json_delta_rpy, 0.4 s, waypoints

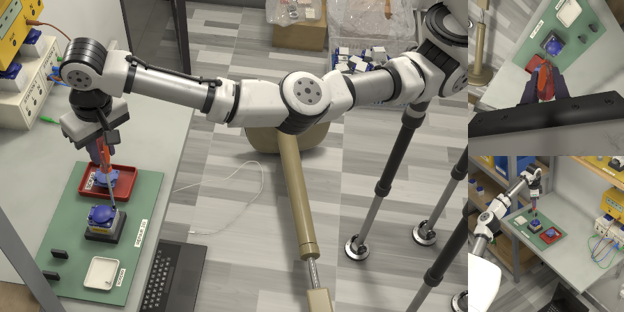R 937 -16 257, 6 -1 -100, 89 46 5, 22. Base. Camera 883 662 1066, -18 -59 -79, -96 29 0

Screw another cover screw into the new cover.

{"arm": {"position": {"x": 2.2, "y": 0.4, "z": -13.0}, "rotation": {"roll": 0.0, "pitch": 0.0, "yaw": -3.0}, "grip": 0.00}}
